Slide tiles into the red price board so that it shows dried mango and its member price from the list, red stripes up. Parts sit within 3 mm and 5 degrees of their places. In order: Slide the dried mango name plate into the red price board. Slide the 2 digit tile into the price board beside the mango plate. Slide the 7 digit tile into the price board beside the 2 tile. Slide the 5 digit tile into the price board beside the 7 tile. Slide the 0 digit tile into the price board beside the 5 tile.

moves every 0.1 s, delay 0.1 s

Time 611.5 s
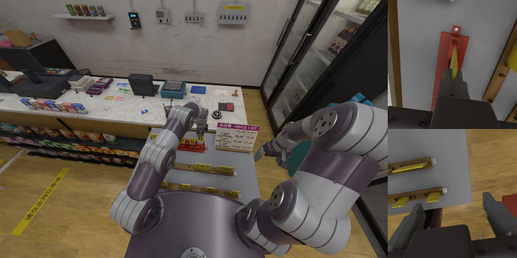C551 R590650320500600500599500488094e565541280 L511688384500600500488500401004e488588334

L499505499
L499505499
hold
hold
hold
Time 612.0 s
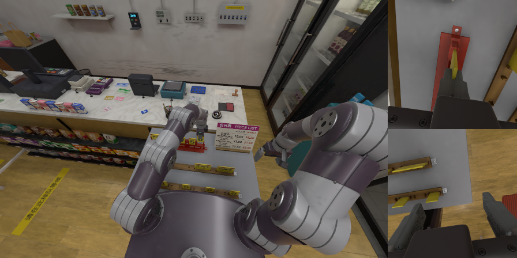C551 R590650320500600500599500488094e565541280 L511690384500600500488500401004e488589334

hold
L499506499
L499513499
L499518499
L499520499
L499518499
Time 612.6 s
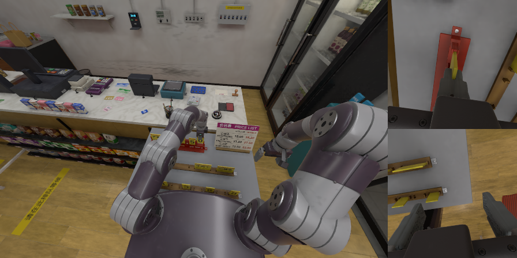C551 R590650320500600500599500488094e565541280 L511697384500600500488500401004e488595336

L499513499
L499507499
L499503499
hold
hold
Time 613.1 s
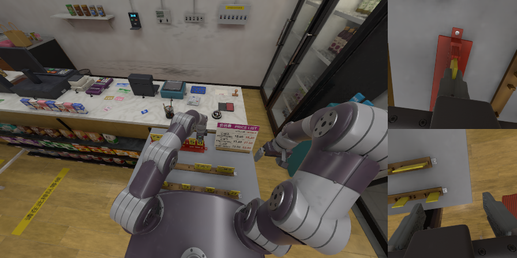C551 R590650320500600500599500488094e565541280 L511702385500600500488500401004e489599336

hold
L499501499499500499526
hold
L499501499500500500500
L499499499
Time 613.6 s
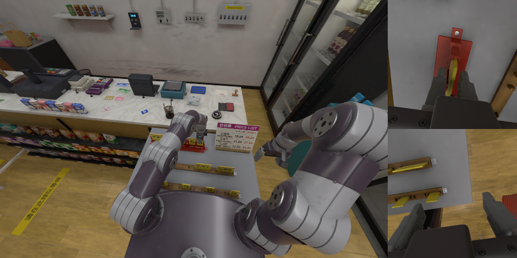C551 R590650320500600500599500488094e565541280 L511702385500600500488500401030e489599336

L499494498
L499487498
L499476498
L498465498
L497457492
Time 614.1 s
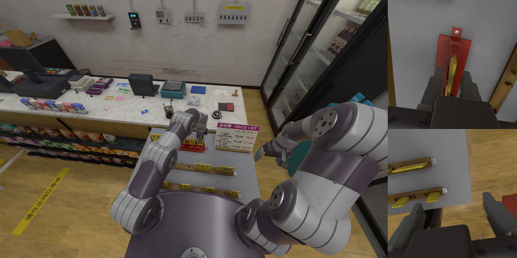C551 R590650320500600500599500488094e565541280 L511695384500600500488500401030e488591335

L496454482
L496455474
L496457469
L496464471499500500500
L496475479
